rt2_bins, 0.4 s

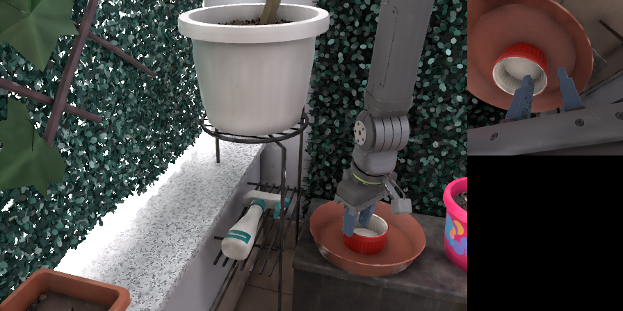R 400 239 275, 16 10 -98, -80 59 -7, 36. Camera -325 230 785, 84 30 -45, 33 -95 -3

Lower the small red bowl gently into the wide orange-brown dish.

0 112 118 175 128 128 128 172
